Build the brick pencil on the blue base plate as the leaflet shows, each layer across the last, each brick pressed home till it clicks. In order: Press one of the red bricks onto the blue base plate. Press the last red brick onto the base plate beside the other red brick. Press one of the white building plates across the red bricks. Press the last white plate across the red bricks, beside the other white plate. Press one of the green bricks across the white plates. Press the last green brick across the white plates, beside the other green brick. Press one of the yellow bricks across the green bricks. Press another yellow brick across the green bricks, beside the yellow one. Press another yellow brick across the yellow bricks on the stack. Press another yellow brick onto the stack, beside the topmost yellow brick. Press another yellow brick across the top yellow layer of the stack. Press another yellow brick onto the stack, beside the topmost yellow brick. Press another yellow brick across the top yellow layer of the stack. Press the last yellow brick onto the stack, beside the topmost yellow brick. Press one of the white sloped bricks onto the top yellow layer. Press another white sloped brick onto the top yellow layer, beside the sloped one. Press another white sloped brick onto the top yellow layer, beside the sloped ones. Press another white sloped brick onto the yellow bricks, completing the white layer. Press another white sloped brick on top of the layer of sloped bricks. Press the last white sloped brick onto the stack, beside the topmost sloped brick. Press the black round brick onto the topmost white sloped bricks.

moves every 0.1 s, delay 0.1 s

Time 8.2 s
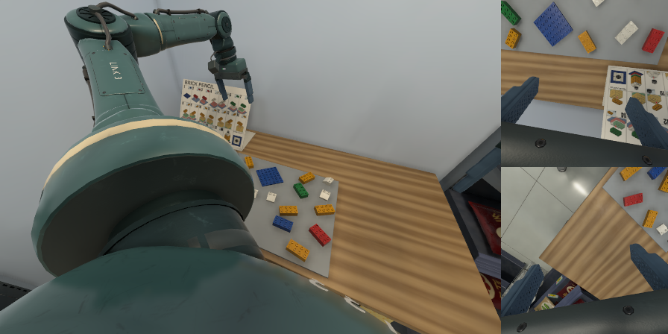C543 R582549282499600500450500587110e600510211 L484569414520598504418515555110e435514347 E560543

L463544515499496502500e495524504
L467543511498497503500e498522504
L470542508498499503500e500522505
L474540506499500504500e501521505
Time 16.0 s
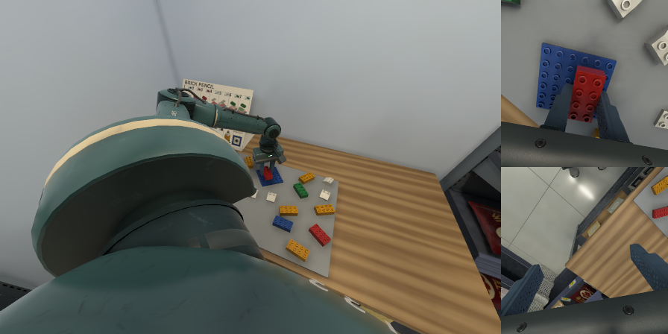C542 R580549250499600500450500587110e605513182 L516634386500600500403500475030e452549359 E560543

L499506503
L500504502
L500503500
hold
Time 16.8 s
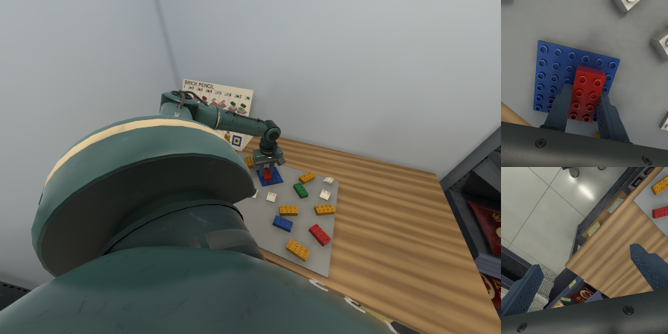C542 R580549250499600500450500587110e605513182 L515638387499600501403499476030e453550359 E560543

L500514500
L500517500
L500516500
hold
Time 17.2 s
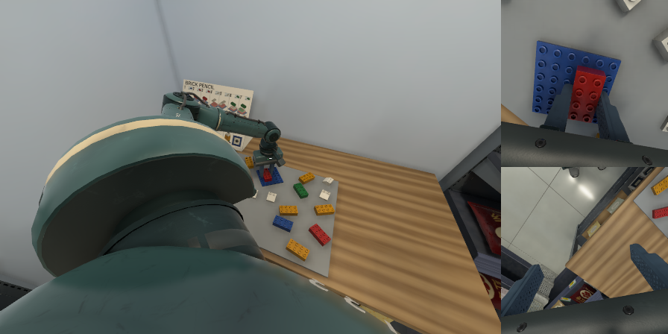C542 R580549250499600500450500587110e605513183 L516639388499600501403499476030e454551360 E560543

hold
L499509500
L499503500
L500502500
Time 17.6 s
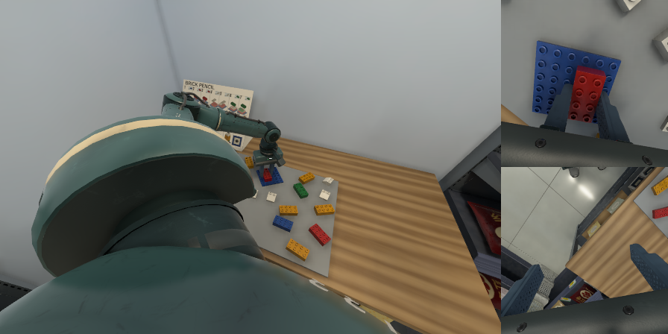C542 R580550250499600500450500587110e605513183 L515638387499600501403499476030e454551360 E560543

hold
hold
hold
L500500500500500500500
hold
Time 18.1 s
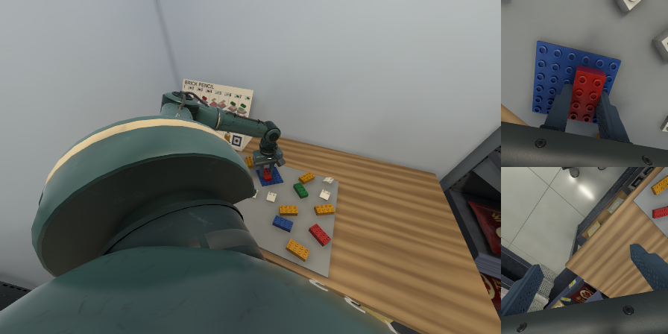C542 R580549250499600500450500587110e605513182 L515638387499600501403499476030e453551359 E560543

R500500500
hold
L500501500500500500540
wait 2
L500500501
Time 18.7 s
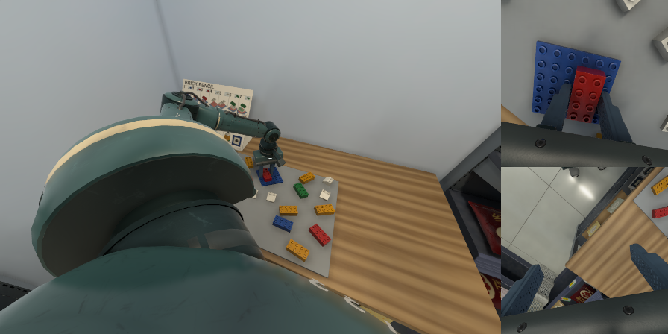C542 R580549250499600500450500587110e605513182 L515638387499600501403499476039e453551359 E560543

hold
hold
hold
hold
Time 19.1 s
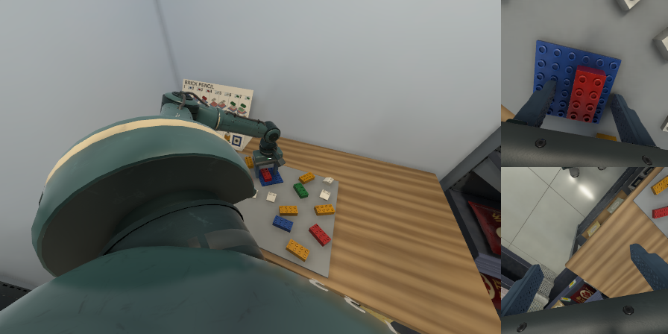C542 R580549250499600500450500587110e605513182 L515639387499600501403499476070e453551359 E560543

L500499500
L500490499
L500480497499501500500
L508481485499508500500
L517488470500516501500
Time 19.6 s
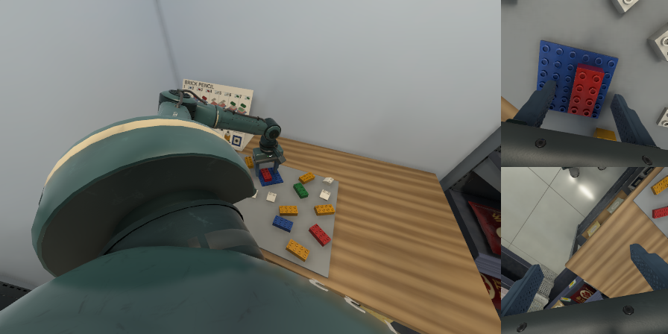C543 R580549250499600500450500587110e605513182 L515634386499600500403499477070e452549359 E560543

L524495459500521500500
L527498454499524500500
L527500453499526500500
L527501454500526500500
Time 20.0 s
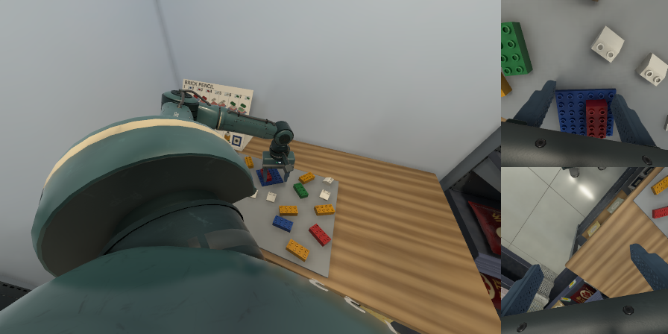C542 R580549250499600500450500587110e605513182 L526631367499600500401499512070e457552360 E560543

L527501454500525500500
L528501453499525500500e529512502
L527501454499525500500e532511501
L527500453499525500500e535513499
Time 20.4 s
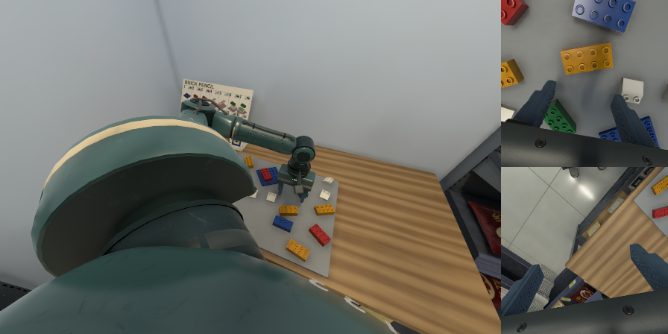C542 R580549250499600500450500587110e605513182 L539631346499600500413499549070e469557360 E560543

L527500454500524500500e537513497
L527500453500525500500
L523502459499522500500
L519503467499518500500
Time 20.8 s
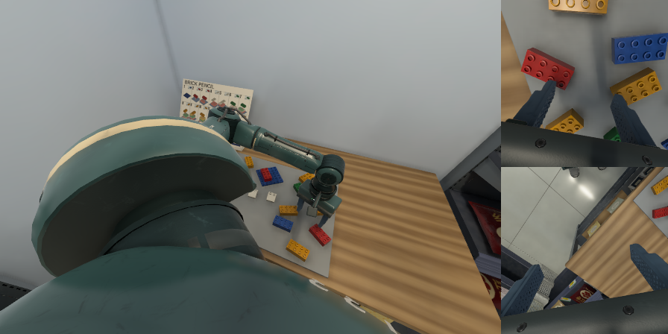C542 R580549250499600500450500587110e605512182 L549631329499600500434499575070e482562359 E560543

L512505481500511500500
L506507491
L501505498499501499500
L500502500
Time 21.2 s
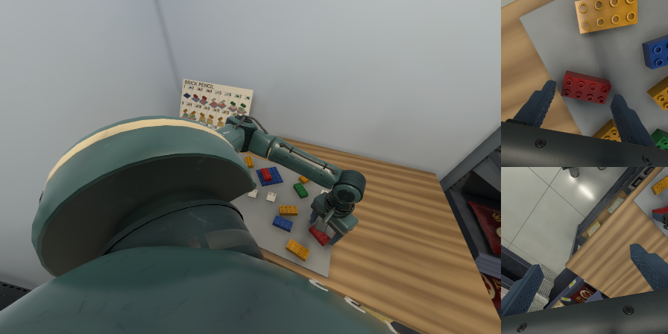C542 R580549250499600500450500587110e605512182 L555633319499600500449499586070e491565356 E560543

hold
L500500500
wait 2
L500503502
L500506504501501500500
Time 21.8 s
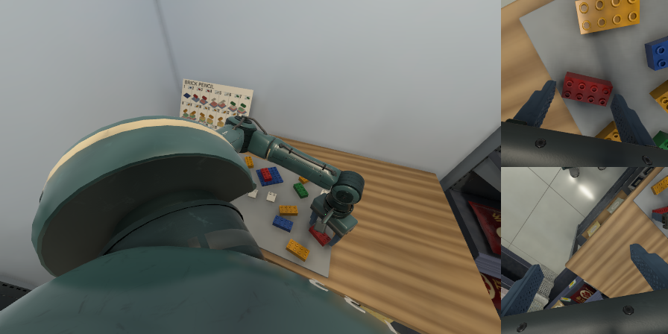C542 R580549250499600500450500587110e605512182 L555633319500600499449501586070e491566356 E560543

L500511503
L500515501500500500500
L500512500
L500506500
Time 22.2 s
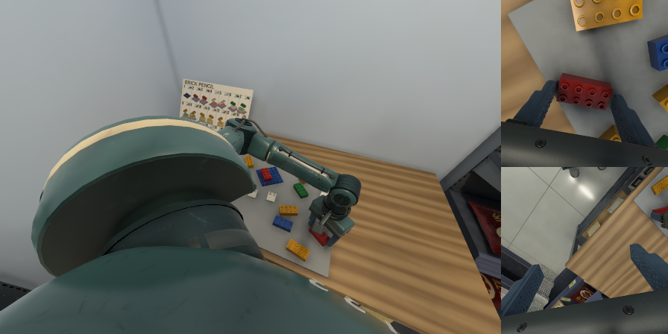C542 R580549250499600500450500587110e605512182 L555638320499600500450500587070e490567356 E560543

hold
hold
hold
L500500500500500500460
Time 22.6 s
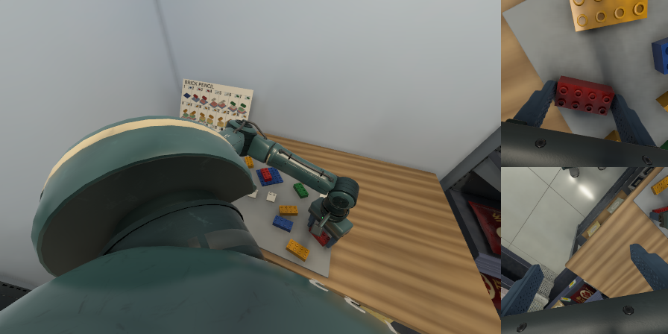C542 R580549250499600500450500587110e605512182 L555639320499600500450500586070e490568355 E560543

L500500500500500500460
L500500500500500500460
L500501500500500500490
L500494500500500500490
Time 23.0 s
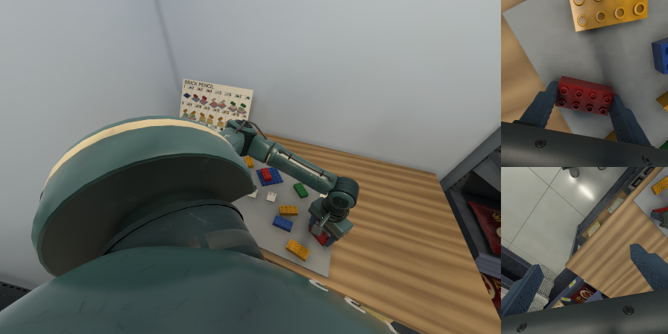C542 R580549250499600500450500587110e605512182 L555639320499600500450500586062e490568355 E560543

L499483502500500500490
L495479513500501500500
L487485529500503500500
L481491542500505500500e470481510
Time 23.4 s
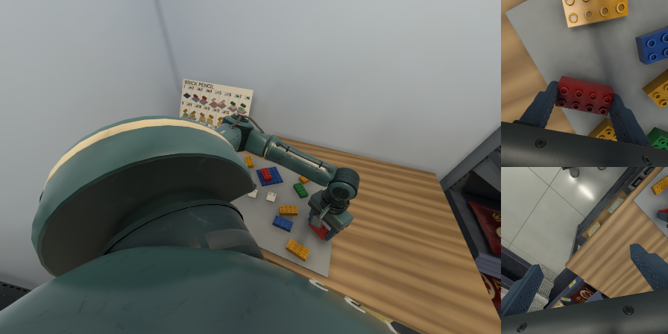C542 R580549250499600500450500587110e605512182 L553633324500600500451500587062e488565357 E560543

L479495547500506500500
L478497549500506500500
L478498549500506501500
L479497549501505500500
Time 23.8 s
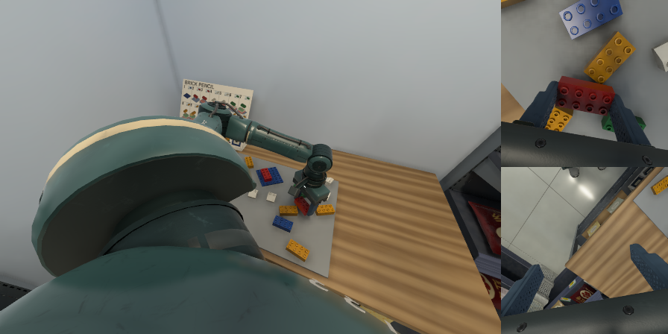C542 R580549250499600500450500587110e605513182 L544631345499600499459500591062e474558360 E560543

L478497550501505500500
L477498549500506500500
L478498549500506500500
L479498549501506500500
